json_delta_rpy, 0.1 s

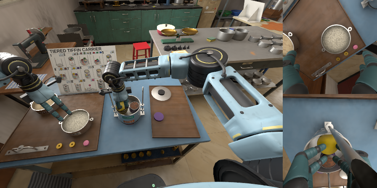R 490 -20 114, 8 -8 -99, 98 -14 10, 22, tips 18 -16 129, 19 22 129, -19 14 129, -19 -14 129. L 495 282 176, 0 0 -100, -74 -67 0, 112, tips 19 82 121, 19 -84 120, -19 -84 120, -19 84 120. Base. Head -15 48. Camera 125 -19 583, 65 -17 -74, -26 -97 0

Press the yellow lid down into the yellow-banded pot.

{"right": {"position": {"x": 0.4, "y": 0.1, "z": 6.7}, "grip": 0.26, "thumb": {"thumb_x": 0.0, "thumb_y": -8.0, "thumb_z": 1.0}, "index": {"index_x": 0.0, "index_y": 9.0, "index_z": 2.0}, "middle": {"middle_x": 0.0, "middle_y": 9.0, "middle_z": 2.0}, "ring": {"ring_x": 0.0, "ring_y": -9.0, "ring_z": 2.0}}, "left": {"position": {"x": 0.7, "y": 0.0, "z": -0.4}}}
